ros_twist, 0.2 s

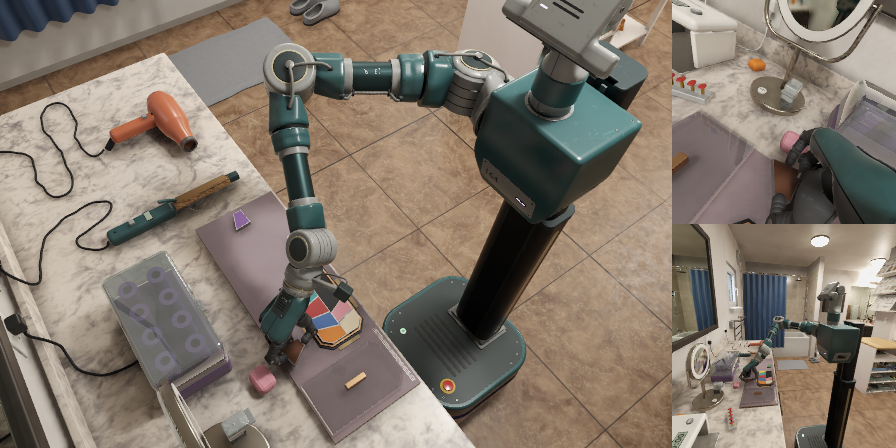R 570 -10 32, -3 27 -96, 99 14 1, 22, tips 17 21 107, 17 72 108, 7 44 67, -10 41 60, -22 40 54. Base. Camera 743 355 1047, -33 -46 -82, -82 57 1

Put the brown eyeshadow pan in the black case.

twist: {linear: {x: -0.088, y: -0.036, z: 0.078}, angular: {x: 0.04, y: 0.02, z: -0.10}}
gripper: {position: 0.007}
thumb: {thumb_x: 0.001, thumb_y: 0.011, thumb_z: -0.002}
index: {index_x: -0.001, index_y: -0.013, index_z: -0.006}
middle: {middle_x: 0.000, middle_y: 0.000, middle_z: -0.007}
ring: {ring_x: -0.002, ring_y: 0.002, ring_z: -0.008}
little: {little_x: 0.000, little_y: 0.000, little_z: 0.000}
cmd_vel: {linear: {x: 0.000, y: 0.000}, angular: {z: 0.00}}
